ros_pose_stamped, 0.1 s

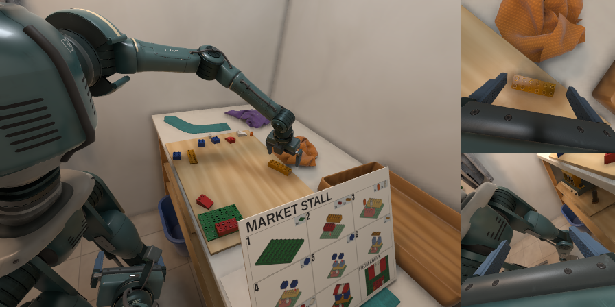R 191 -40 851, -48 77 -42, 87 36 -35, 110. L 604 416 877, 25 34 -91, 83 -56 2, 110. Base. Camera 413 -305 1361, -2 82 -57, 99 8 8
right_pose: {position: {x: 0.1908, y: -0.0405, z: 0.8509}, orientation: {x: -0.544, y: -0.645, z: -0.162, w: 0.512}}
right_gripper: {position: 0.1100}
left_pose: {position: {x: 0.6044, y: 0.4157, z: 0.8769}, orientation: {x: -0.860, y: -0.461, z: -0.195, w: 0.095}}
left_gripper: {position: 0.1100}
base: {forward: 0.0000, left: 0.0000, turn_left: 0.000}

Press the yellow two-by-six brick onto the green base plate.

right_pose: {position: {x: 0.1908, y: -0.0404, z: 0.8508}, orientation: {x: -0.544, y: -0.644, z: -0.162, w: 0.513}}
left_pose: {position: {x: 0.6000, y: 0.4157, z: 0.8580}, orientation: {x: -0.863, y: -0.456, z: -0.196, w: 0.092}}
base: {forward: 0.0001, left: -0.0001, turn_left: 0.000}
